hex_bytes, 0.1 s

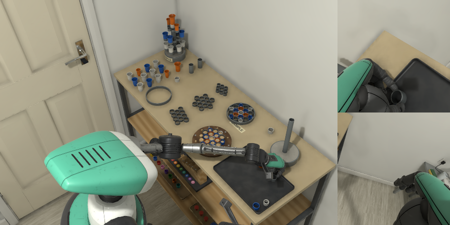R 188 1133 508, 0 100 0, 97 0 23, 96, tips 15 -12 123, 21 106 124, 4 106 125, -13 107 122, -28 104 102. L 338 1371 932, 3 100 0, -95 3 -32, 13, tips 15 -25 125, 15 -62 125, 7 -44 73, -10 -40 65, -21 -39 58. Base. Camera 1395, -6 71 70, 100 8 0

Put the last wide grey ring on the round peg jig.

8008008008008008000008008008008008008008008008008008008008008008008027FC7BB800800800FFF7FF7EF7FD7FE80D8038008008008008007F180B7FF7F1800800800
